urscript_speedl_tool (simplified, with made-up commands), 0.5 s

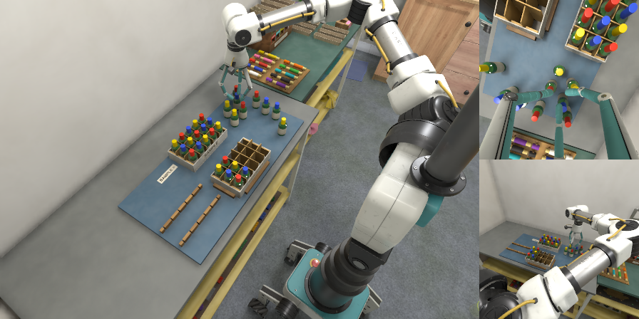R -11 729 848, 0 100 -1, -74 1 67, 29, tips 0 -21 199, 18 11 199, -18 10 199. Base. Camera 1666, 0 80 60, 100 0 0

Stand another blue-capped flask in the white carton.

speedl(in_tool([-0.024, 0.024, 0.007, 0.00, 0.00, 0.01]), a=5)
rq_move(212)
set_thumb([0.000, 0.000, 0.000])
set_index([0.000, 0.000, 0.000])
set_middle([0.000, 0.000, 0.000])
set_base([0.000, 0.000, 0.000])
